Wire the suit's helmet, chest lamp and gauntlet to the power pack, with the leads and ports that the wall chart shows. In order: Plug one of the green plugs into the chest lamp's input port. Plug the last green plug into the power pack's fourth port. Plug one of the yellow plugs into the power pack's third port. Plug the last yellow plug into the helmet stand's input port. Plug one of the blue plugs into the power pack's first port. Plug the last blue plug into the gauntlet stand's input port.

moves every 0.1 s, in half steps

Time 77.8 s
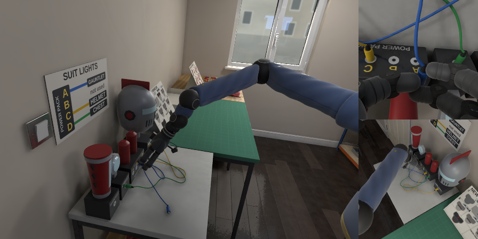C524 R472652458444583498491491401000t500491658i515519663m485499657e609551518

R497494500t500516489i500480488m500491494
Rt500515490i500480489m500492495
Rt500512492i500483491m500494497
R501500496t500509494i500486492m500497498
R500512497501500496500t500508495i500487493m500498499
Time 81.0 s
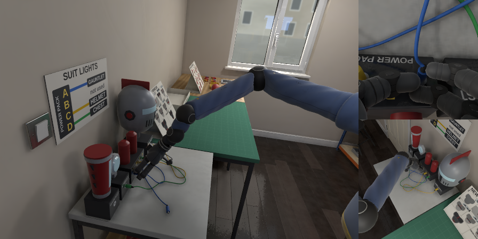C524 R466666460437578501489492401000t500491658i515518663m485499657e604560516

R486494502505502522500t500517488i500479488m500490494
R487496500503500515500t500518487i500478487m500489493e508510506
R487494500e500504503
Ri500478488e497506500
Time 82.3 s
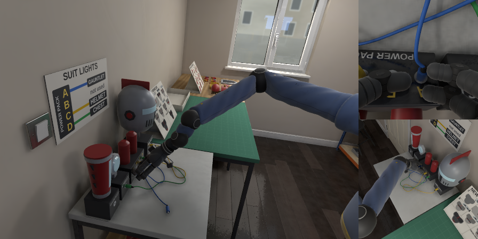C524 R465666460431572502489493401016t500479659i515520660m485517659e608563519

R509478495i500499499m500504501
R521462493m500501501
R528456494i500499500m500499500
R521468493
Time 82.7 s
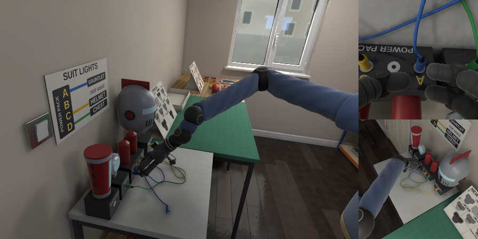C524 R469659459430572502489493401017t500479659i515519660m485520660e612560520

R508486496
hold
R500498497
hold
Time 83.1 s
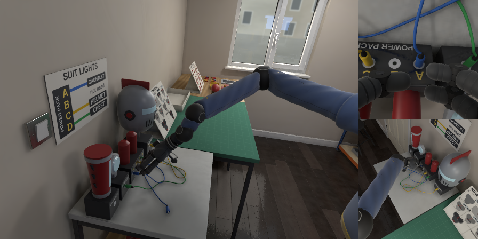C524 R470658459431572502489493401017t500479659i515519660m485519660e612560520

hold
R508496491500490500500
R514498483500478497500e517498508
R524500473501464496500e528498513
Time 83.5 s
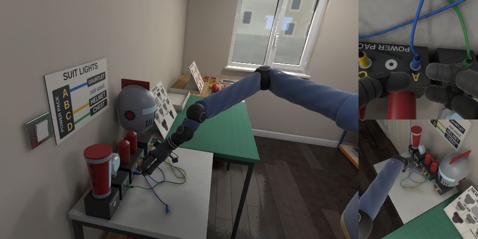C524 R471658457431573497497493400017t500479659i515518660m485519660e614559521

R530500465499452494500e530500514
R536502462499444494500e528500513
R535498459498442493500e521494509
R537498458498440493500e506494502
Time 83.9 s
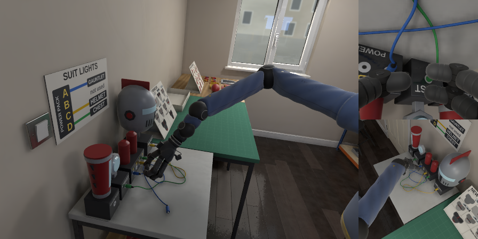C524 R478659449440575473533493406016t500480659i515518660m485519660e619558523

R535498456498440493500e491490495
R534498458498440493500
R535498456498440493500
R535498456498442493500
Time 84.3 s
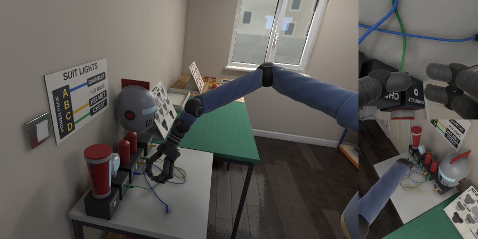C524 R486659440460577451569490428016t500480659i515518660m485519660e616555522

R535502456499442492500
R534506458499440492500e434474465
R532508457499440492500e421468452
R531514458501442493500
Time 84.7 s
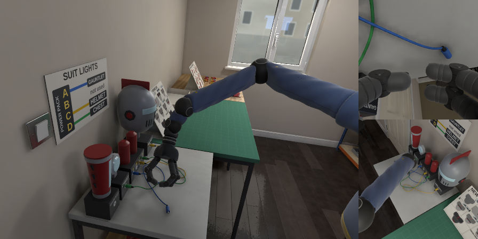C524 R493661431487578438591485462016t500480659i515518660m485519660e604550515

R531520461501442493500
R528522461501442493500
R527526463501444493500
R522522469501456493500e419498435
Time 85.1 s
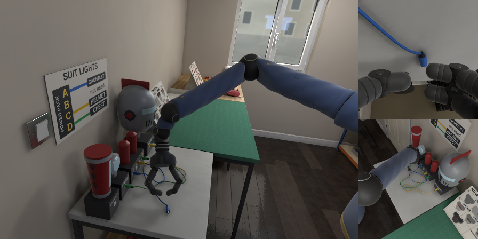C524 R500666423516578439598482502016t500480659i515518660m485519660e586544502

R516512480501468496500
R510506490500484497500
R505500494501494498500
R503498497
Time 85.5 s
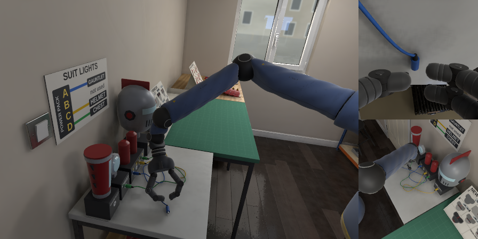C524 R502668421526577442597479516016t500480659i515518660m485519660e580544496

hold
hold
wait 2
R503498497
hold
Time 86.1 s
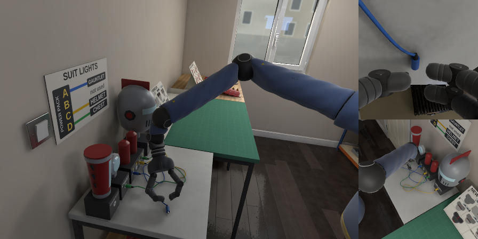C524 R502668421526577442597479516016t500480659i515518660m485519660e579544495

hold
hold
R502506488
R502516478
R503520477
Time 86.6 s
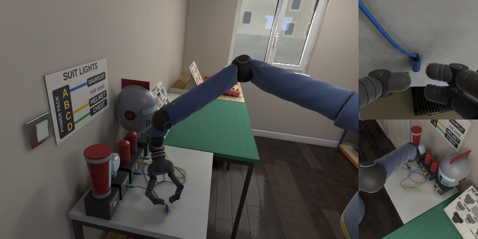C524 R503671418526577442596479516016t500480659i515518660m485519660e578546495

R503520484
R502518494
R501518498
R501514498
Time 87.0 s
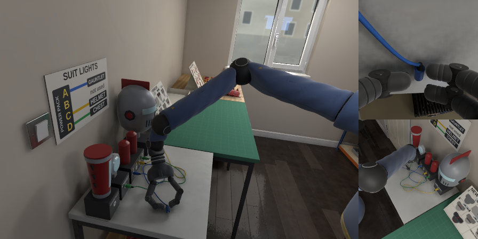C524 R503675417526577442596479516016t500480659i515518660m485519660e577549494

R503512497
hold
Ri500500501
hold
Ri500500502
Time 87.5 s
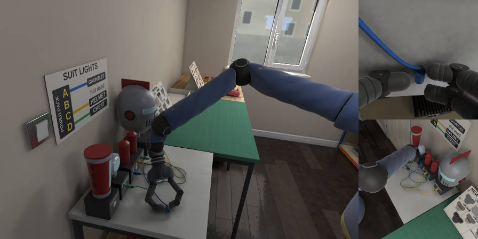C524 R503676417526577442597479516017t500480659i515519659m485519660e576549494

Rt500504500i500497502m500496500
Rt500505500i500496501m500495500
Rt500505500m500495500
R501504498t500504500i500495501m500495500
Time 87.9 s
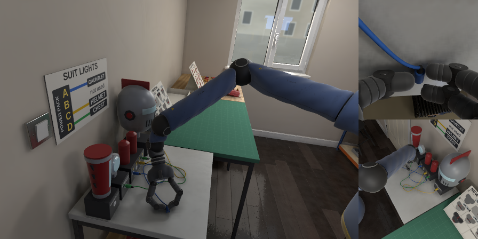C524 R503676417526577442596479516009t500485659i515518659m485514660e577549494

Rt500503500m500495500
Rt500503500m500495500
Rt500504500i500495500m500495500
Rt500504500
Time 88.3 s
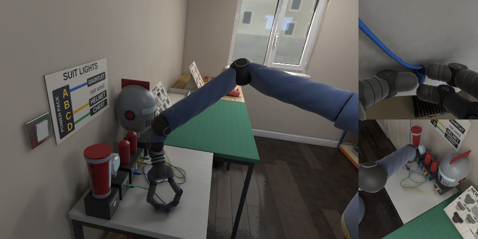C524 R503676417526577443596479516002t500488659i515518660m485508660e576549494

Rt500499500i500498500
Rt500505496i500494498m500496497
Rt500512491i500488495m500491494
Rt500518487i500483492m500486491
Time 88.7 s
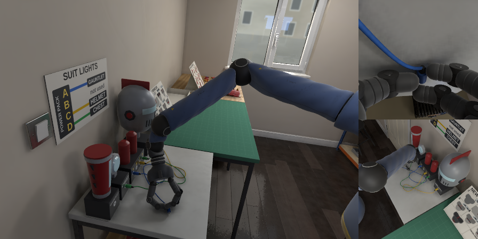C524 R503676417526577443596479516000t500490658i515519660m485502657e576549494

R501502498t500517488i500482492
R503496497m500491495
R504486498i500480491
R503476500
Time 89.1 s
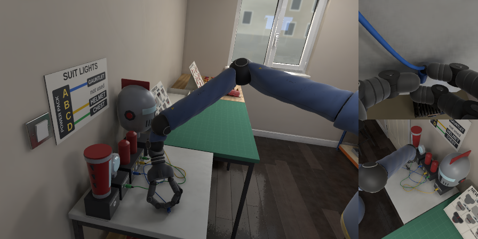C524 R503675417526577442597479516000t500491658i515519661m485500657e577549494

R502466501t500514491i500482491m500494496
R500466503t500511494i500484493m500496498
R500470503t500507496i500487494m500499500
R500480503
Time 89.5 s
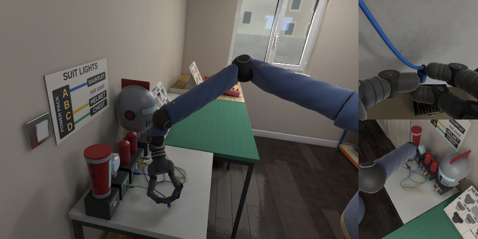C524 R503669418526577442597479516000t500490659i515518661m485501658e579545495

hold
R501498498
hold
R500496497
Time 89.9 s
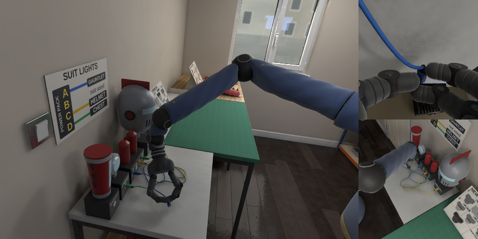C524 R502668418526577442597479516000t500490659i515518661m485501658e579545495

R495492496500510500500
R488486496502522501500
R480480497503538503500t500509495i500487493m500496498
R471472492502550504500t500508495m500497498
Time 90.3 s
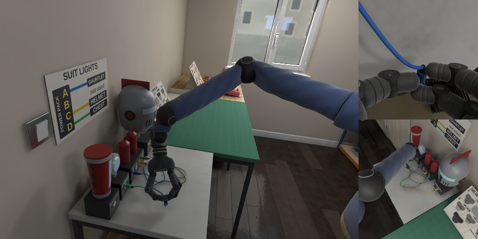C524 R498666418514578439598480496000t500490659i515518661m485501658e584548501

R466470491502558504500t500509495e568538559
R465472490502560504500t500511493i500485492m500495497e561532549
R463474488502562504500t500513492i500484491m500494496
R462478487502562504500t500515490i500482490m500492495
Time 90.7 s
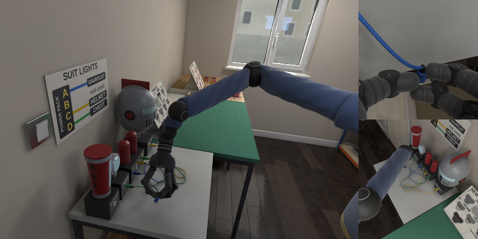C524 R490661416486579441588482455000t500490659i515518661m485501658e597554511

R460482489503562505500t500516489i500480489m500491494
R459484487503560505500t500518487i500479487m500490493
R457488486503560505500e503514503
R457490486503562505500i500478487e493510497
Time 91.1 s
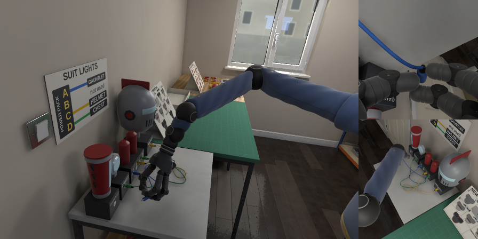C524 R480659415461580455561486422000t500490659i515518661m485500658e600558514

R458488485503562505500e477512487
R458486485503560505500e468504479
R458488485503560505500e454500468
R458486485503560505500e440498457
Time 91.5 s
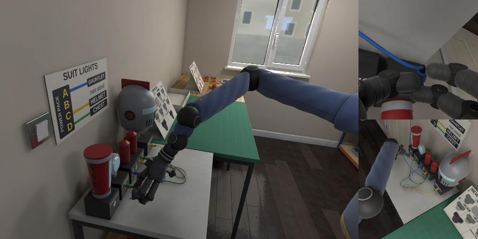C524 R471656413443579477523488403000t500490659i515518661m485500658e594559509

R457480486505560504500e427490444
R461484484505558504500e420484433
R468486485505548504500
R479486491503534503500
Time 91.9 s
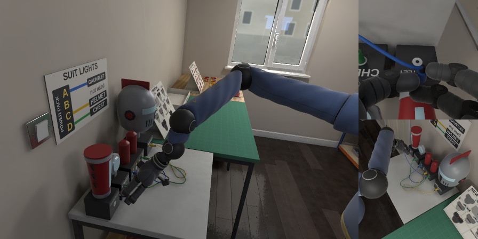C524 R463653411437578500487490401000t500490659i515518661m485500658e579555497

R491492495
R498494499503506500500t500517489i500479488m500491494
Rt500513492i500481490m500494496
R501496496502502501500t500510494i500484491m500496497
